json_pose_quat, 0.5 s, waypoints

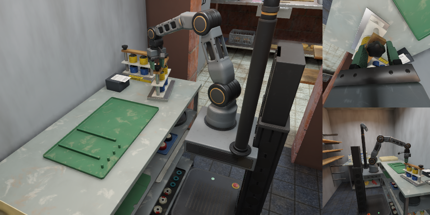R 476 -172 1024, -1 1 -100, 60 80 0, 49. Base. Camera -70 985 1575, 35 -76 -55, -92 -40 -2
{"arm": {"position": [0.476, -0.172, 1.024], "rotation": [0.003, -0.319, -0.948, -0.002], "gripper": 0.049}, "base": [0.000, 0.000, 0.000]}

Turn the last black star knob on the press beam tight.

{"arm": {"position": [0.476, -0.171, 1.024], "rotation": [0.002, -0.703, -0.711, -0.002], "gripper": 0.035}}
